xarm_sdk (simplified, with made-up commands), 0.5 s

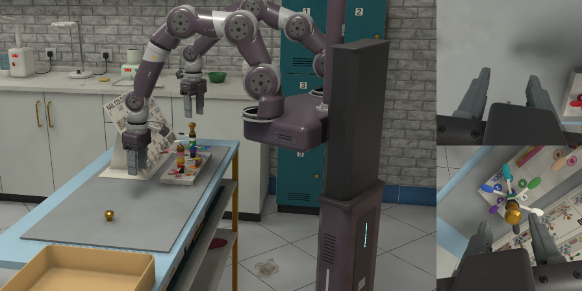R 496 27 205, 0 0 -100, -1 100 0, 51. L 390 398 117, 6 1 -100, 35 -94 1, 51. Base. Camera -841 1406 698, 63 -71 -31, -75 -66 -1
right.set_servo_cartesian([495.6, 27.0, 205.2, -179.8, 0.2, -179.3])
right.set_gripper_position(461)
left.set_servo_cartesian([390.3, 397.5, 116.9, 179.5, -3.5, 20.2])
left.set_gripper_position(458)
base.move(0.0, 0.0, 0.0)

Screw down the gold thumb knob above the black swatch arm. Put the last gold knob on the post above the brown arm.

right.set_servo_cartesian([500.7, 33.3, 196.9, -180.3, 0.5, -172.3])
left.set_servo_cartesian([347.4, 529.2, 87.5, 180.1, -1.2, 51.5])
